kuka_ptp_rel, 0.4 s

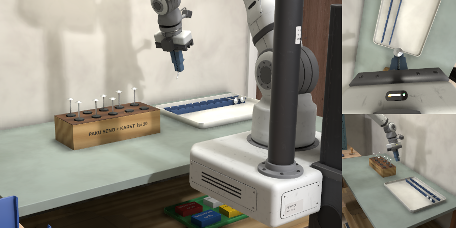R joints 4 28 102 -27 44 83, 614 -111 182, 13 -32 -94, -94 -35 -1, 2. Torso joints 574. Base. Camera -813 948 506, 78 -56 -26, -58 -81 0

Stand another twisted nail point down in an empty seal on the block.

PTP_REL {A1 -7.05, A2 -3.98, A3 9.05, A4 -15.99, A5 -7.39, A6 7.72}
GRIP(0.0)
